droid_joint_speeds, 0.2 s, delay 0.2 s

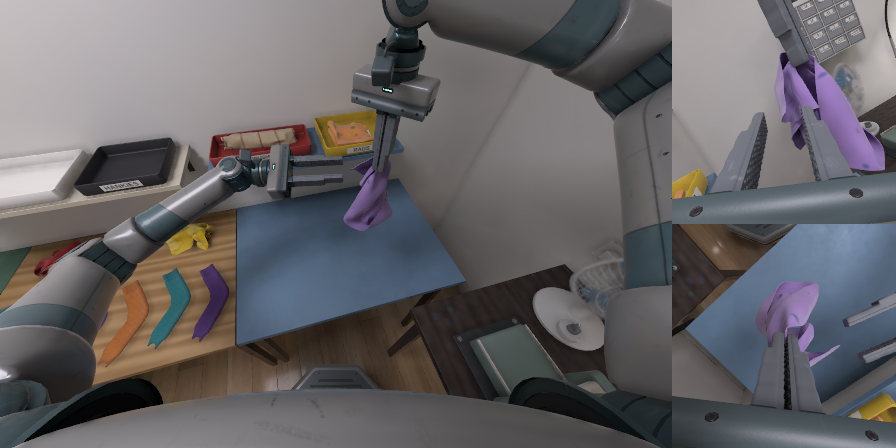R joints 104 29 -82 109 107 -100 -64, 525 -93 511, 0 -1 -100, 55 84 -1, 3. L joints 49 40 -55 104 143 -40 -94, 575 -5 458, -2 -100 7, -95 -1 -31, 38. Torso joints 869. Base. Head 0 52. Camera 132 1 807, 62 0 -79, 0 -100 0

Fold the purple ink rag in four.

[0.00, 0.00, 0.00, 0.00, 0.00, 0.00, 0.00, 1.00, 0.07, -0.12, -0.07, -0.02, -0.11, 0.05, 0.07, 0.73, 0.000, 0.000, 0.000, 0.00, 0.00, 0.00]
